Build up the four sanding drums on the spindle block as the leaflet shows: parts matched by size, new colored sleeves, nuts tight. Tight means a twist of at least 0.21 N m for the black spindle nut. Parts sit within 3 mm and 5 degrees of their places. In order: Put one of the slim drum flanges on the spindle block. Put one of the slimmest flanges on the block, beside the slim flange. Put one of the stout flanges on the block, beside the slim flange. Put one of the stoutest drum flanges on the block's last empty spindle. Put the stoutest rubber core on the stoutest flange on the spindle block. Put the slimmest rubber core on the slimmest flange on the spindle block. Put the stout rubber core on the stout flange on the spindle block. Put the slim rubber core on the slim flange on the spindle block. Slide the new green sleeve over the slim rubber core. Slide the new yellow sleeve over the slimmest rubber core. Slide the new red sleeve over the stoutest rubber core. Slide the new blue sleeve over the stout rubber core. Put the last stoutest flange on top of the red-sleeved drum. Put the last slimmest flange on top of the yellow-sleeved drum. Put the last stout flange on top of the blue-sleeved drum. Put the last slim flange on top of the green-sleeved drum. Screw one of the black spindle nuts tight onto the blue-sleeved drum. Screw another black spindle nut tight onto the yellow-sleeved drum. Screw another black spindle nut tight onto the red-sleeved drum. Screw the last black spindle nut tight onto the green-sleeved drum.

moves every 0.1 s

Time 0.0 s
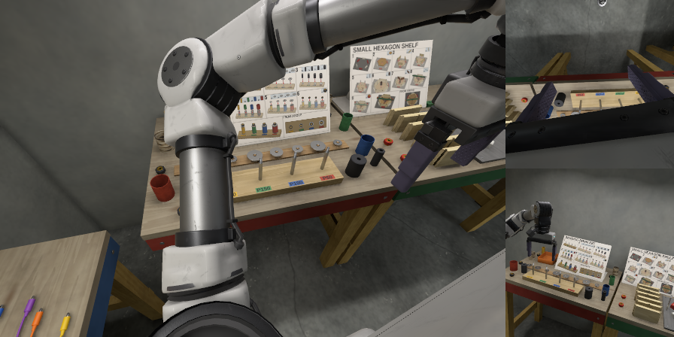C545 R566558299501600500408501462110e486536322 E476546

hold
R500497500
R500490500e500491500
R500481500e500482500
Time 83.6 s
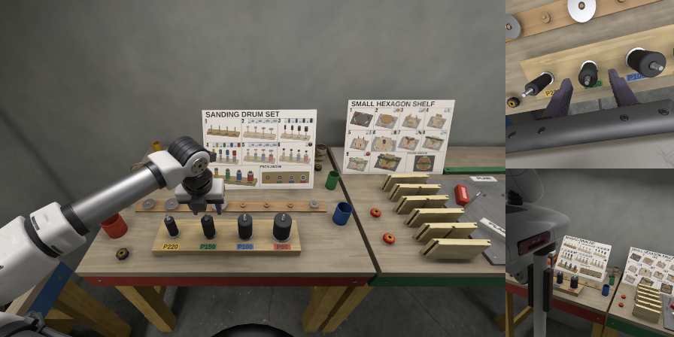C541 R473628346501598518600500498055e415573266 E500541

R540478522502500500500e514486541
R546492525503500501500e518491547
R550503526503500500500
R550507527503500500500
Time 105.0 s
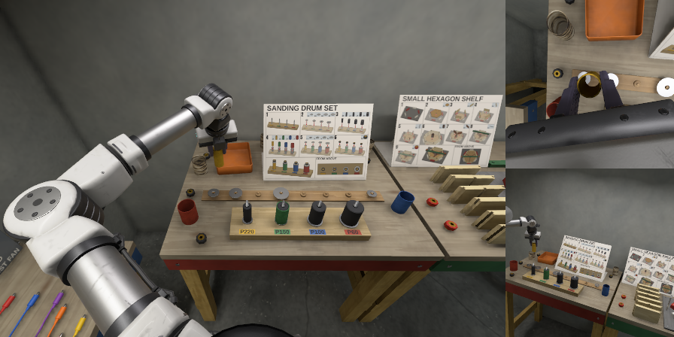C541 R476613394489592537596500528031e431570298 E500541

hold
R504500494500501500500
R508500487500503500500
R515500477500506500500
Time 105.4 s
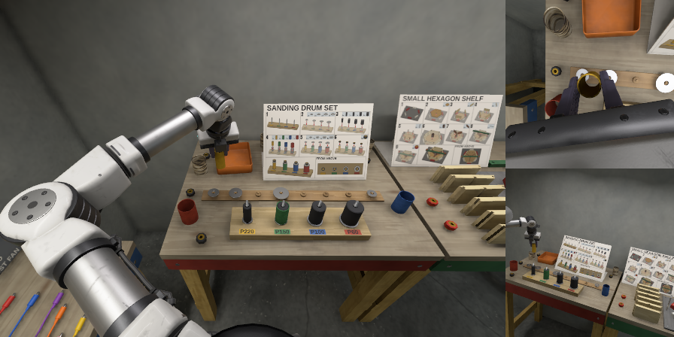C541 R478613391490592538597500525031e430570297 E500541

R521501469500508500500
R526501462500509500500
R528501458500509500500
R529501457499510500500
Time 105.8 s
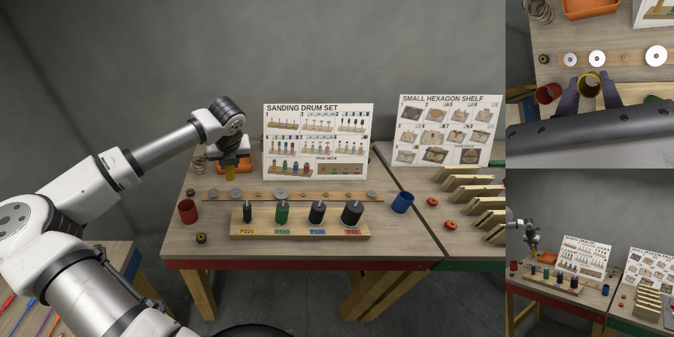C541 R488614376495592539599500513031e426570291 E500541

R529501457499510500500
R527501459499510500500
R524501463500509500500
R517504474500506500500
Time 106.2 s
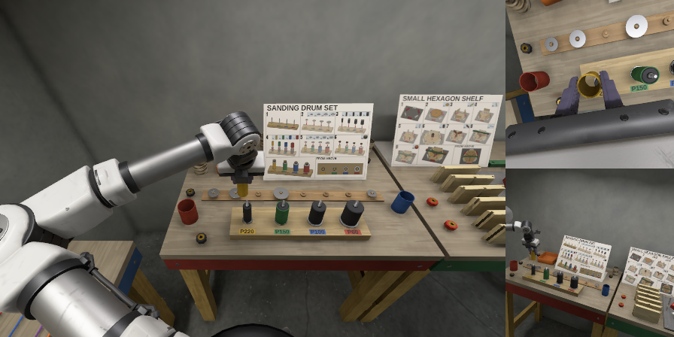C541 R498614360500592540600500500031e424570287 E500541

R511507485499504500500
R504507494
hold
hold
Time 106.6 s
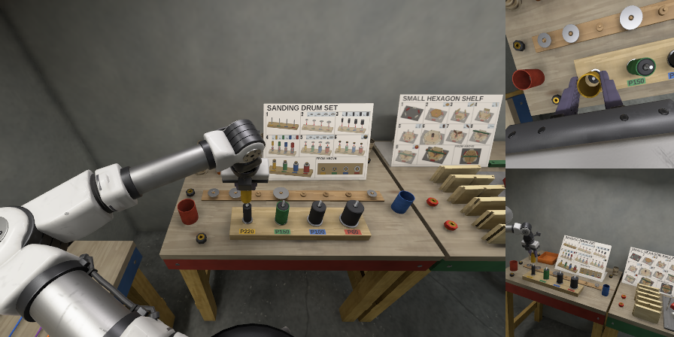C541 R500616357500592539600500498031e423570286 E500541

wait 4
R500500501
hold
hold
hold
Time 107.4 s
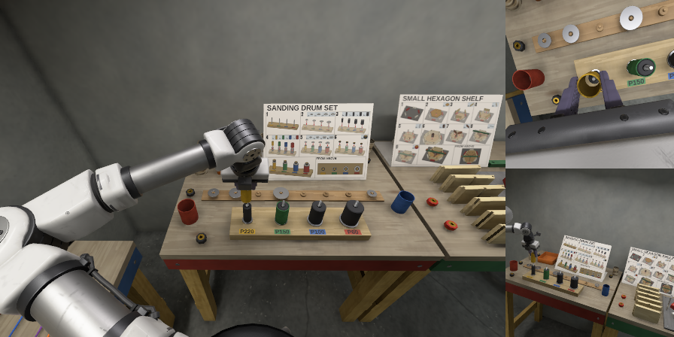C541 R500616358500592539600500498031e423570286 E500541

R501507500
R502514500
R502518500
R500517500
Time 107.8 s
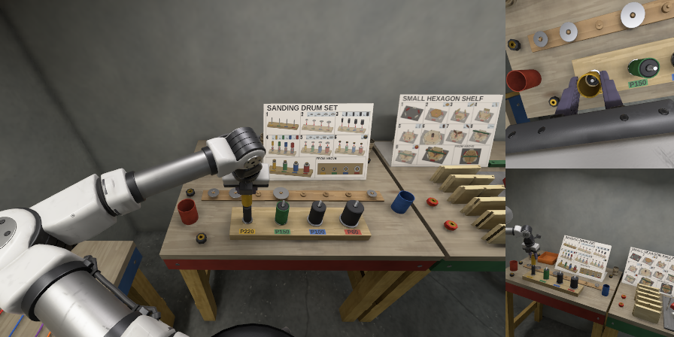C541 R501621358500592539600500498031e423572287 E500541

R500514500
R500512500
R500510500
R500512500
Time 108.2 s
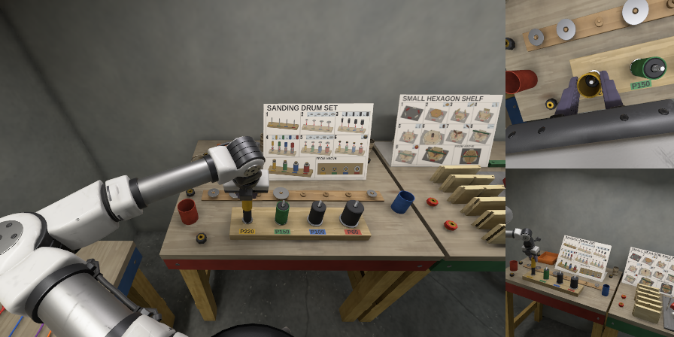C541 R501626358500592539600500498031e423575287 E500541

R500517500
R500523500
R500528500
R499529500
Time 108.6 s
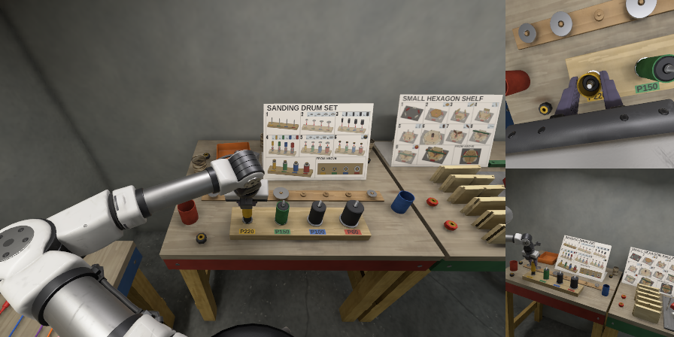C541 R501635358500592539600501498031e423579287 E500541

R500524500
R500517500
R500508500
hold
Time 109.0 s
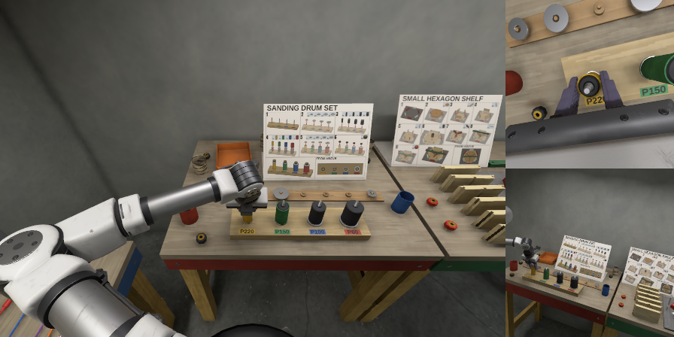C541 R501641358500592539600500498031e423583287 E500541

hold
R500502500500500499540
hold
hold
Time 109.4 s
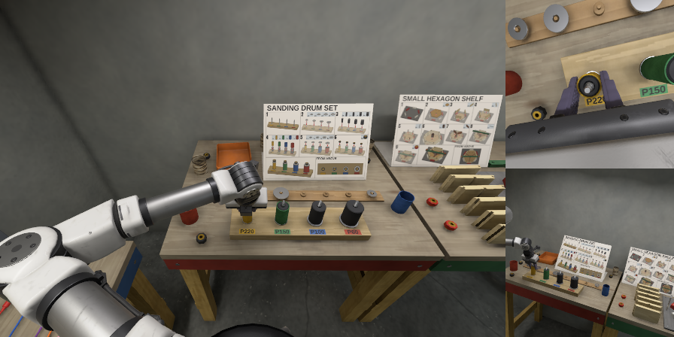C541 R501641358501592539600500498034e422583287 E500541

hold
hold
hold
hold
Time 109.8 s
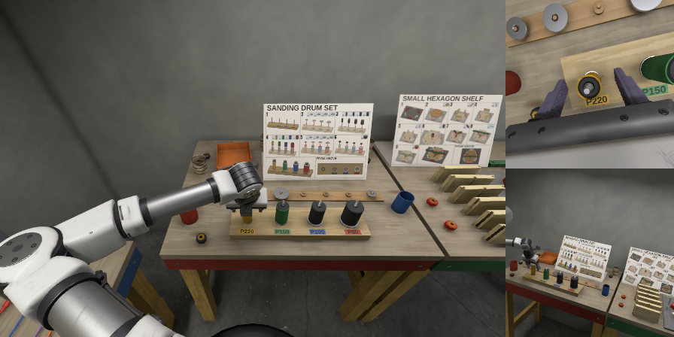C541 R501641358501592539600500498071e423583287 E500541

hold
R499495500
R499487500
R495475501
R489462501
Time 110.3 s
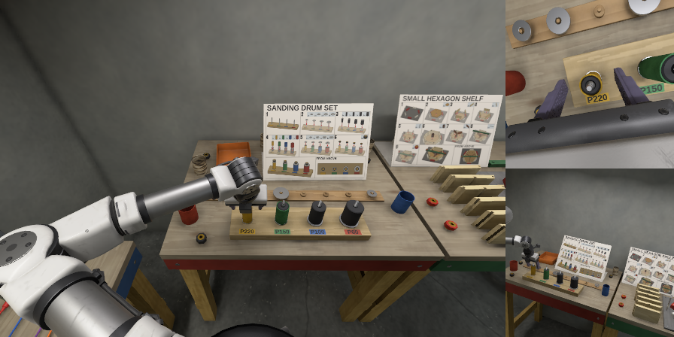C541 R500638358501592539600500498071e422581286 E500541

R477457503e494481484
R465460504e491486476
R454470506e488493469
R446480507e488497466
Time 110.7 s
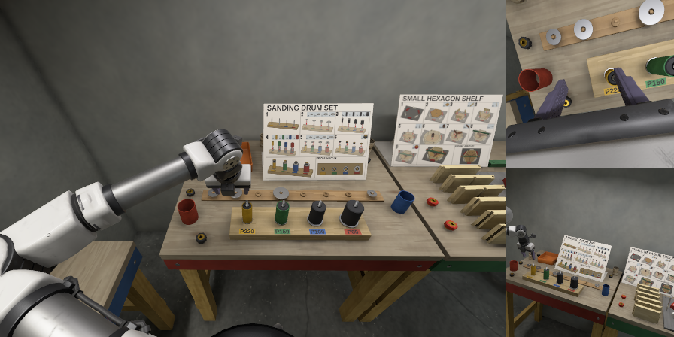C541 R487621360501592539600500498071e418575277 E500541

R443489508e490501468
R442493508e491506470
R444502508
R446514507
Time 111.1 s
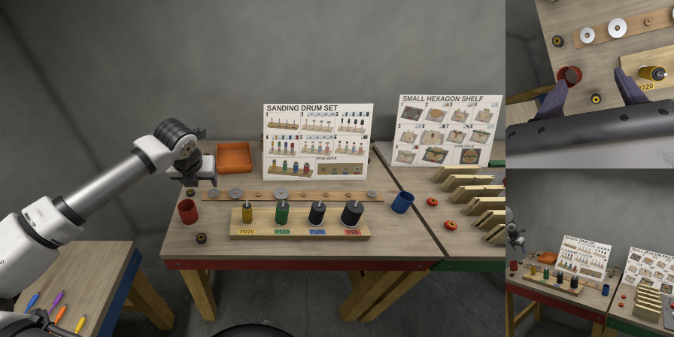C541 R464618363501592539600500498071e414577265 E500541

R456529506
R470541504
R485542503
R494534501
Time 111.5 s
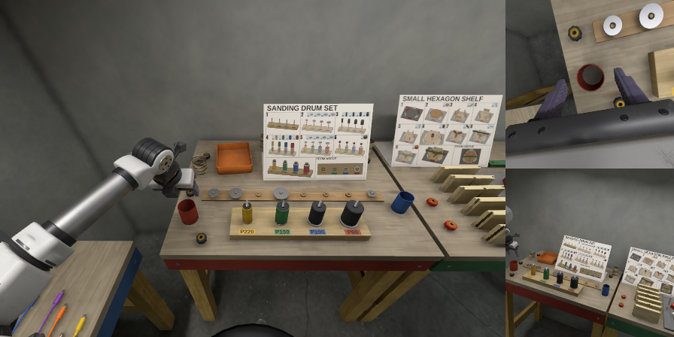C541 R451632365501592539600500498071e413585260 E500541

R498521500
hold
R500502500
hold
hold
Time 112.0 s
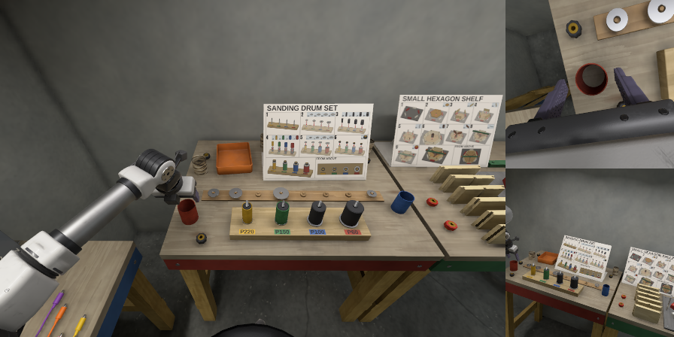C541 R450638365501592539600500498071e413588259 E500541

R500506501
R500514501
R499523501
R499527501
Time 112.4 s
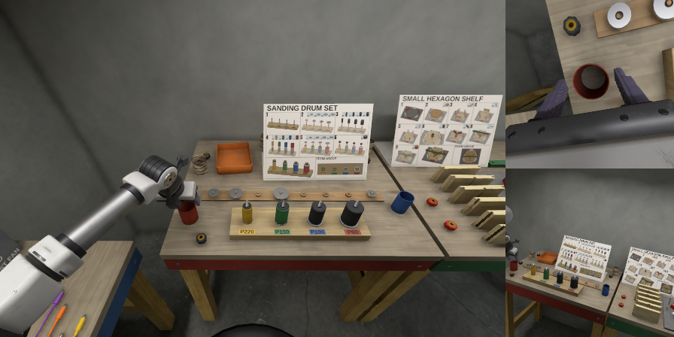C541 R450644366501592539600500498071e413590259 E500541

R500524501
R500518500
R500509500
hold
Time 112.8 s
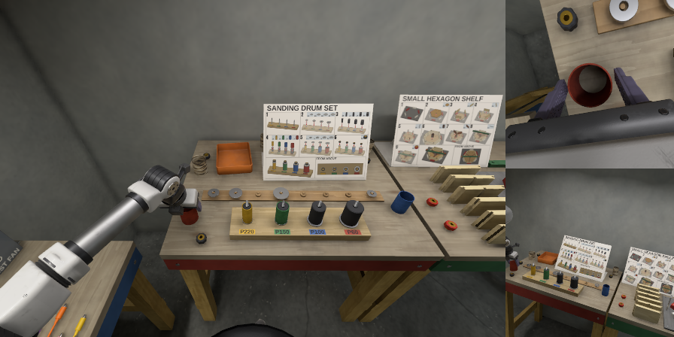C541 R450650366501592539600500498071e414594259 E500541

hold
R500500500500500500482
hold
hold
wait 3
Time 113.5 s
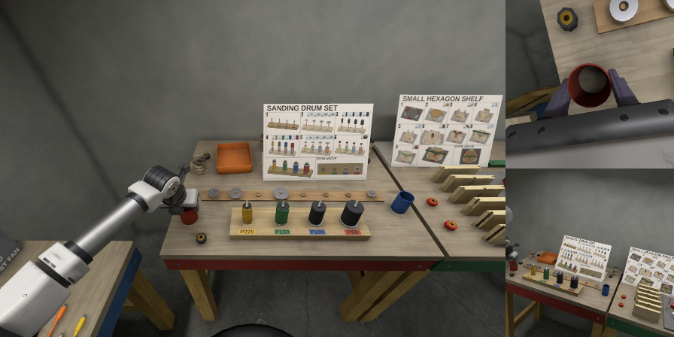C541 R450650366501592539600500498055e414594259 E500541

R500498500
R500491500
R500480500
R501465500
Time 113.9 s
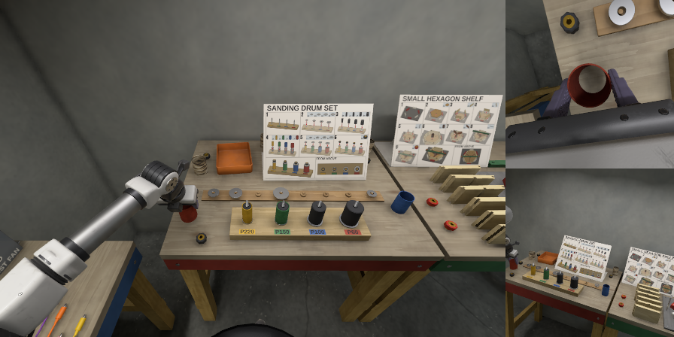C541 R450647366501592539600500498055e414592259 E500541

R504453500
R512447499
R522448498
R536457498
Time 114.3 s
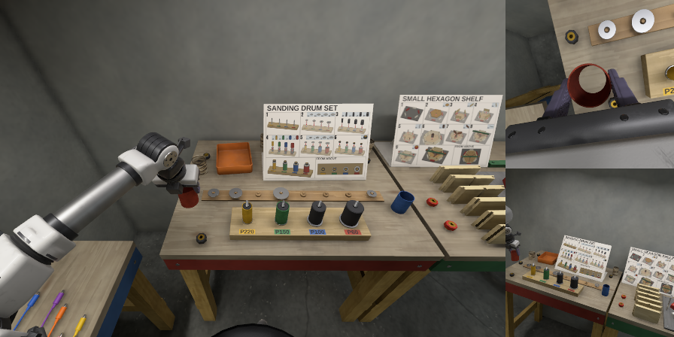C541 R456624365501592539600500498055e413582261 E500541

R547468498
R555480497
R557488497
R559492497e513490536
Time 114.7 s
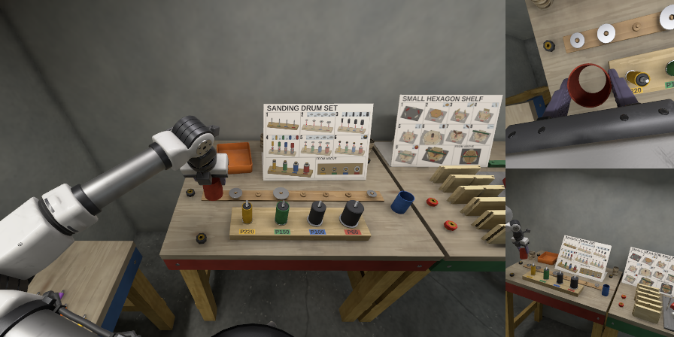C541 R478617364501592539600500498055e416574272 E500541

R559493497e516490539
R560492496e520487541
R560492496500500500500e523485542
R560493496e528486544
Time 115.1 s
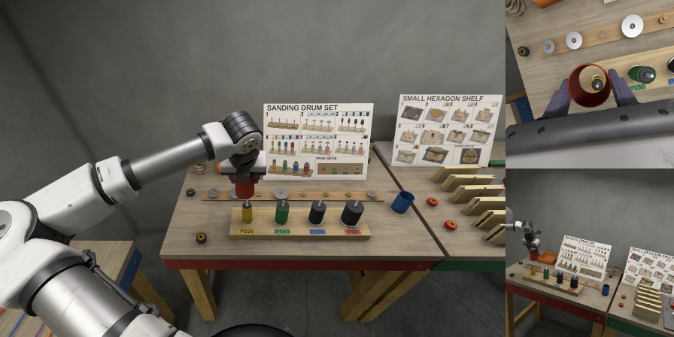C541 R502613362501592539600500498055e424569288 E500541

R559492497e531488544
R559492497
R559492497
R559493497
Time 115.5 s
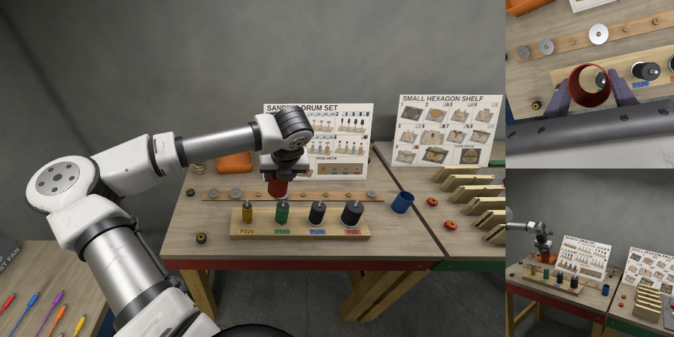C541 R526610360501592539600500498055e438564305 E500541

R560493497
R560492497
R560492497
R559492497
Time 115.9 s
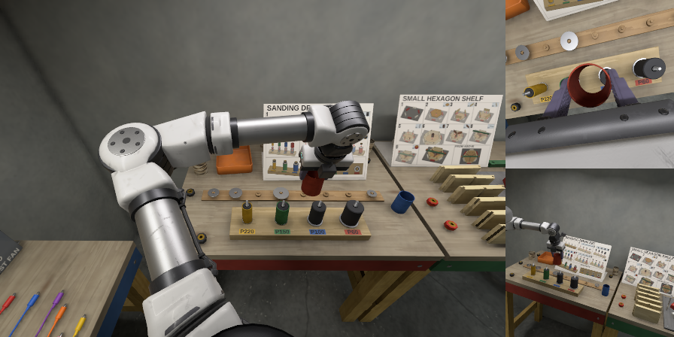C541 R550607358501592539600500498055e457558319 E500541

R559493496
R560493497
R559495497e556496518
R552508497e549504515
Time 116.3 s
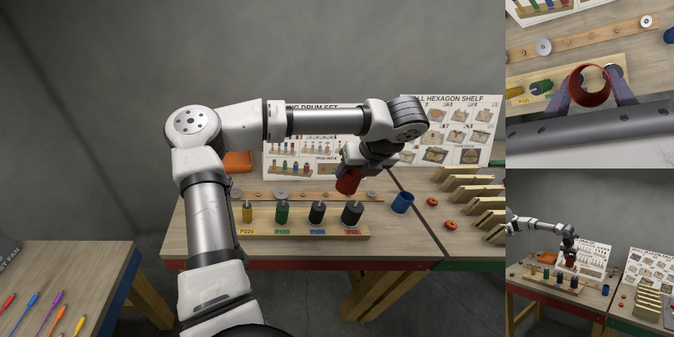C541 R574605356501592539600500498055e480555327 E500541

R542522498e540511512
R525528499e525515509
R511524500e510512505
R502514500
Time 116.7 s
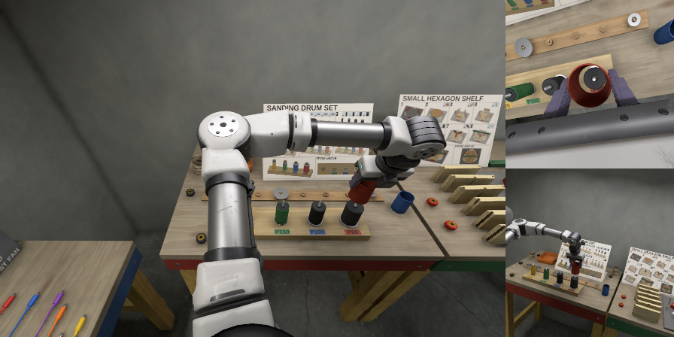C541 R583615356501592539600500498055e491559331 E500541

hold
hold
hold
R500506499
R501514498
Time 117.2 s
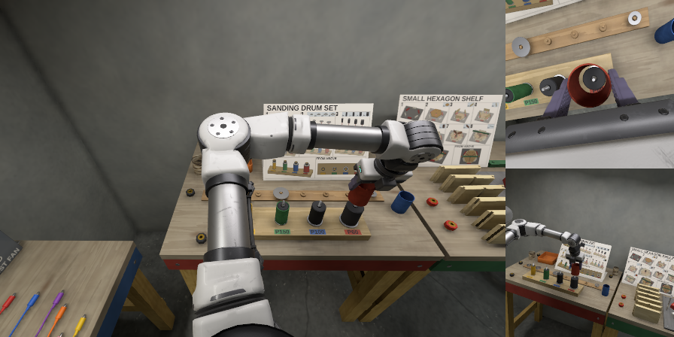C541 R583617355501592539600500498055e491560331 E500541

R501519499
R501518500
R500515500
R500512500
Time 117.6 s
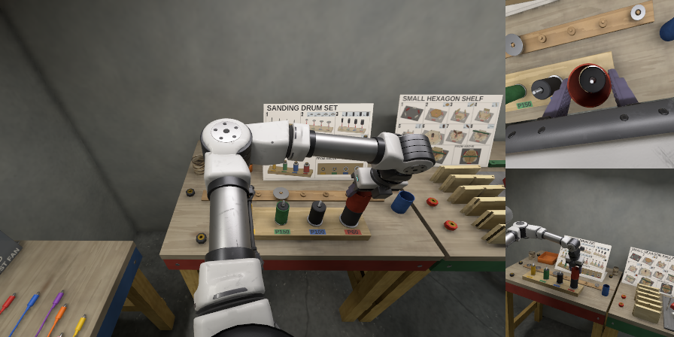C541 R583624355501592539600500498055e492564332 E500541

R500510500
R500512500
R500517500
R500523500
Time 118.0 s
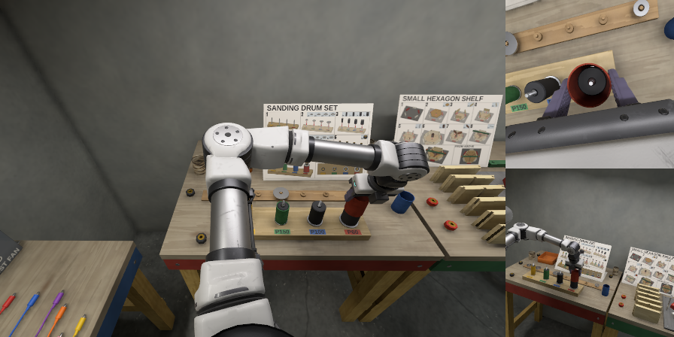C541 R583630355501592539600500498055e492566332 E500541

R500529500
R500530500
R500525500
R499518500
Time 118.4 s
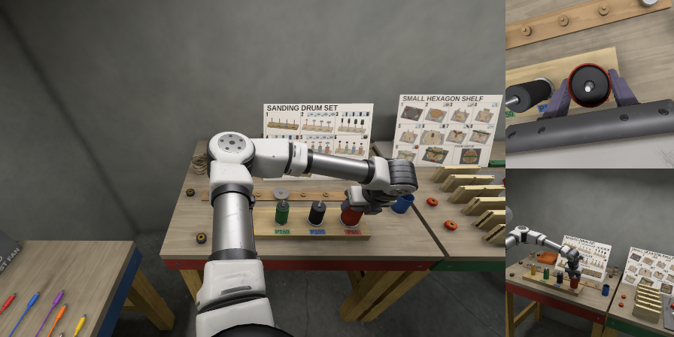C541 R583640355501592539600500498055e492571333 E500541

hold
hold
R500501501
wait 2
R500501500500500500515
hold
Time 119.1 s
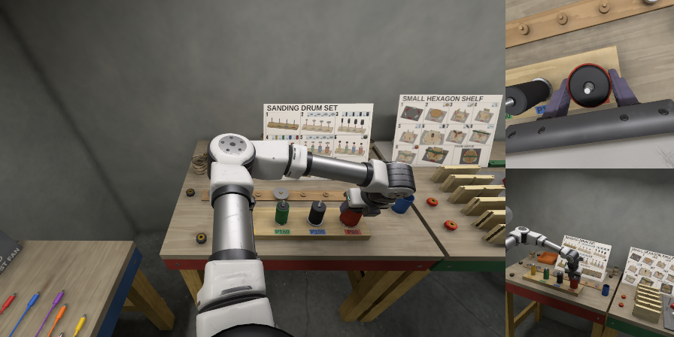C541 R583641355501592539600500498056e493572333 E500541

hold
hold
hold
hold
R500495500
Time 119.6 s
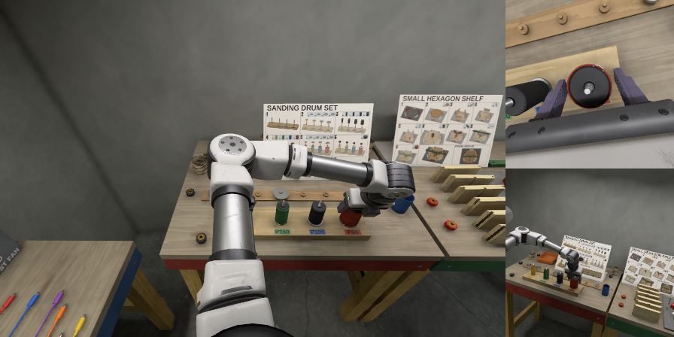C541 R583642355501592539600500498070e493573333 E500541

R501487501
R505474502
R512461504
R523458508
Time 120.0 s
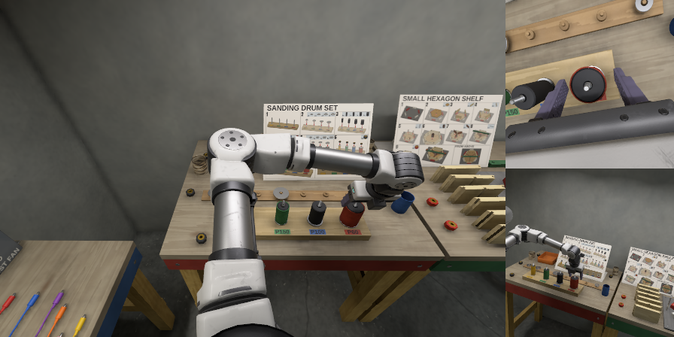C541 R585632356501592539600500498070e494568333 E500541

R537463513
R548475517
R554486519
R556494520
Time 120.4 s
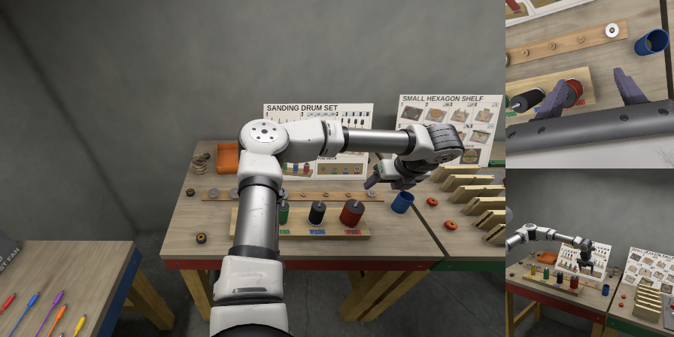C541 R602621362501592538600500498070e511564332 E500541

R557498520
R556503520
R555509520
R548521518
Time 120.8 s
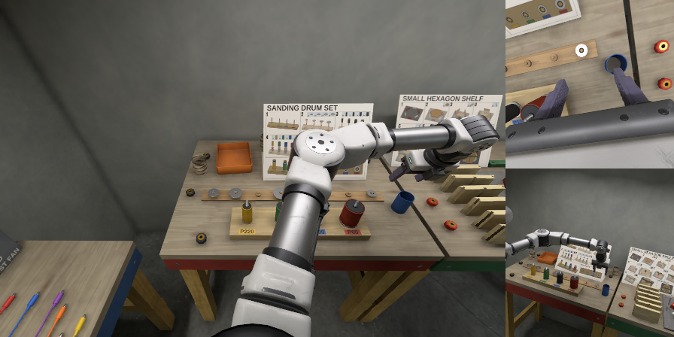C541 R622621368500592538600501498070e536568326 E500541

R537534514501500499500
R523540509
R511534505
R504522502
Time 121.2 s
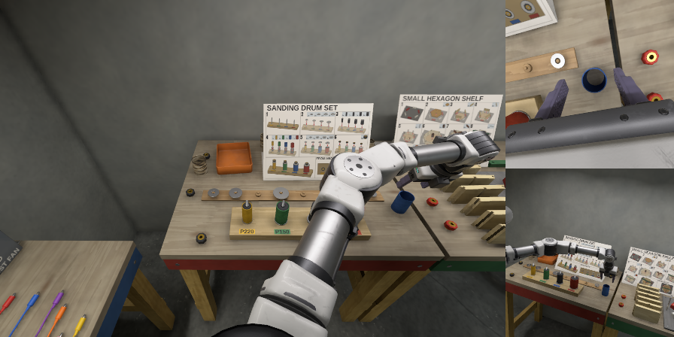C541 R635635372500592539600500498070e549576321 E500541

hold
R500503500
hold
hold
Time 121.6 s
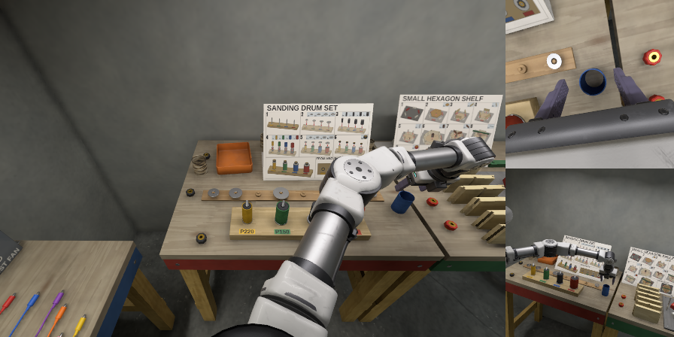C541 R636638373501592539600500498070e549578321 E500541

R500507499500500500493
R500514498
R500523498
R500526499
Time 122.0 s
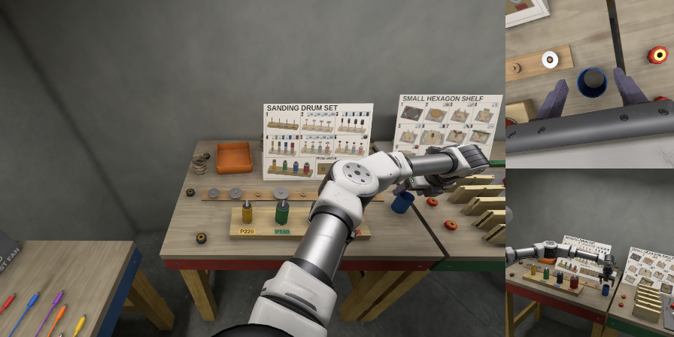C541 R636644372501592539600500498064e549580321 E500541

R501525499
R500518499
R500509500
hold
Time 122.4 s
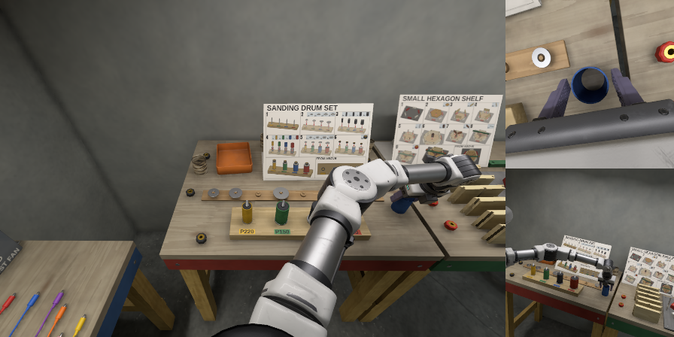C541 R636650372501592539600500498063e550584321 E500541

hold
hold
R500500500500500500481
hold
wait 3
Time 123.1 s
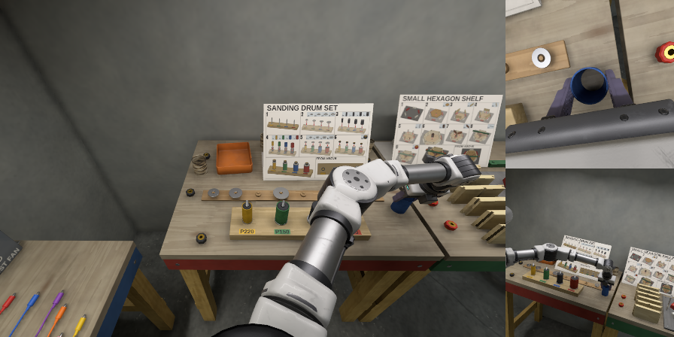C541 R636650372501592539600500498047e550584321 E500541

hold
R500496500
R500488500
R500474500
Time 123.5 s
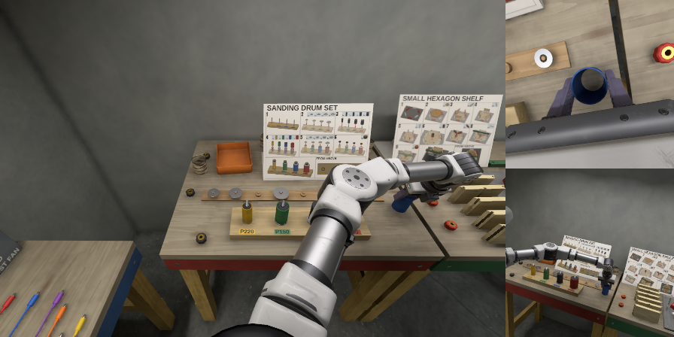C541 R636647372501592539600500498046e549583321 E500541

R499460500
R494450499
R487447496
R476452494
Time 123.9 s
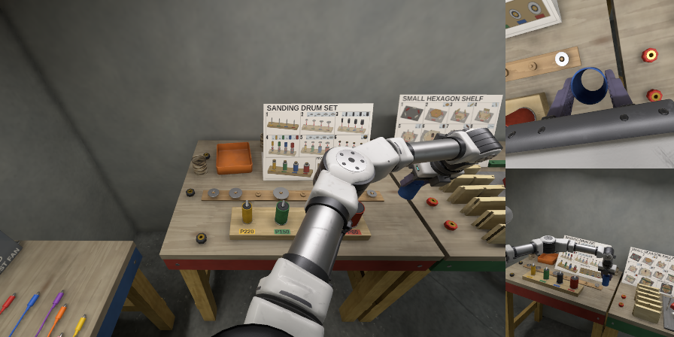C541 R632628371501592539600500498046e546574323 E500541

R464460492
R453471490
R447481489
R444489487
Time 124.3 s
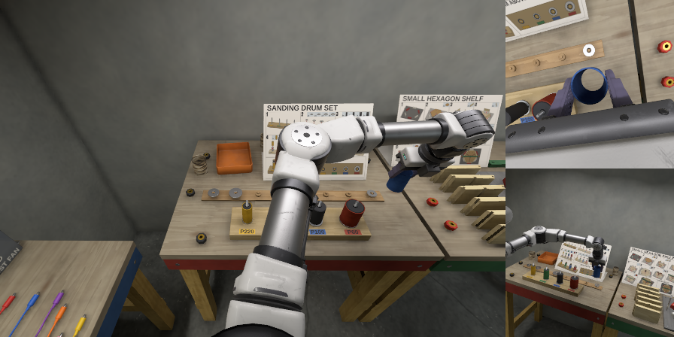C541 R617618368501592540600499498046e526564329 E500541

R443492487499500501500
R443493487e444494505
R443493487
R443493487
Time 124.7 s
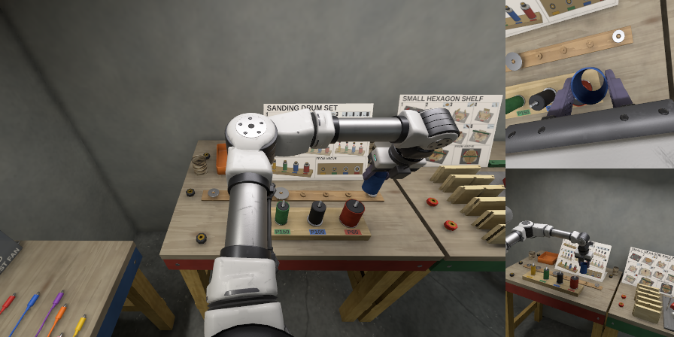C541 R592614363501592539600500498046e503561332 E500541

R443492488
R443493488
R443493487
R446497487
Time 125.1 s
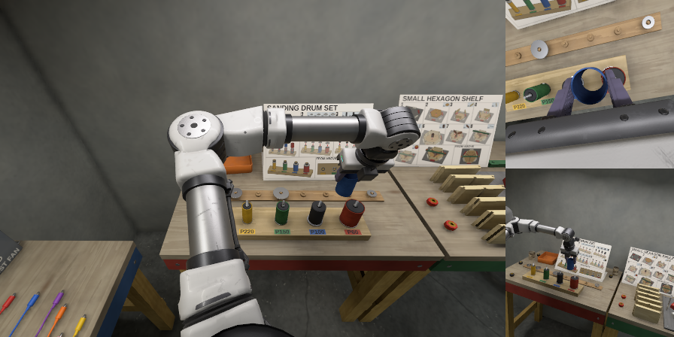C541 R569610358501592539600499498046e480558328 E500541

R449503489
R461511492
R478517495
R492516498
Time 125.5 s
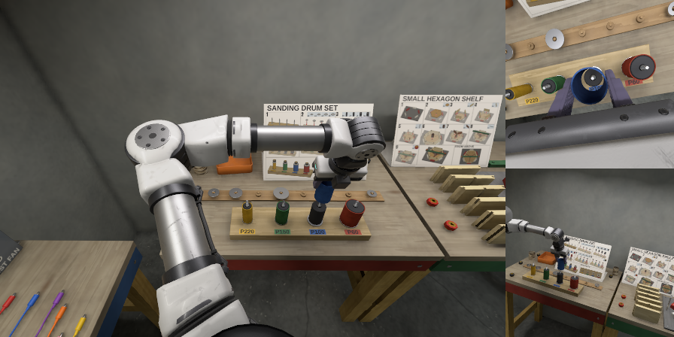C541 R556615356501592539600499498046e465559323 E500541

R498509500500500501500
hold
hold
hold
R501507500
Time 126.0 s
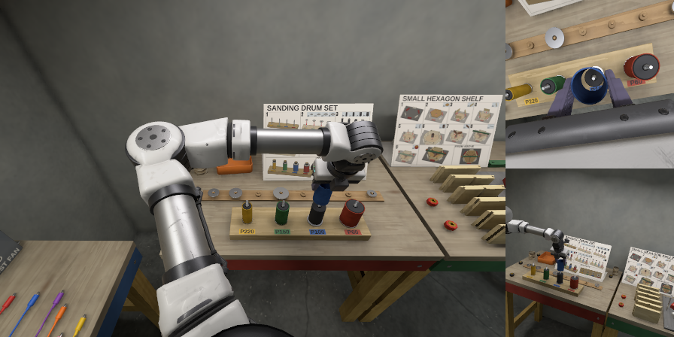C541 R555616356501592539600500498046e464560323 E500541

R501514501
R501518501
R501517501
R500514500
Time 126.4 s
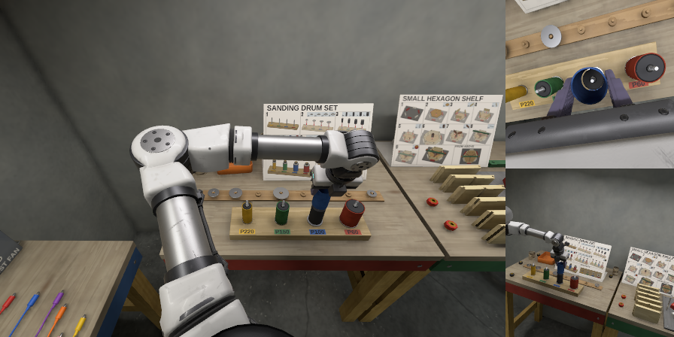C541 R556622356501592539600500498046e465563324 E500541

R500511500
R500510500
R500512499
R500518500
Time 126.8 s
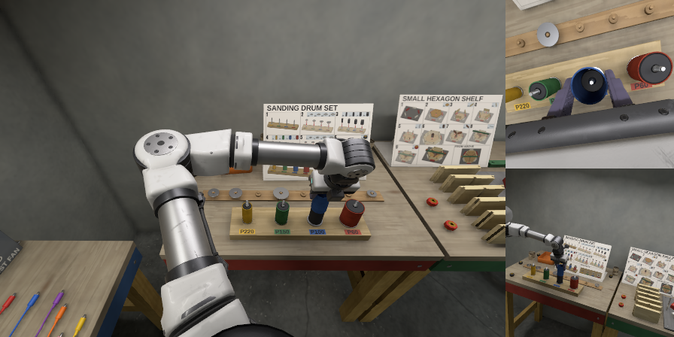C541 R556627356501592539600500498046e465565324 E500541

R500523500
R500529500
R500531500
R500526500
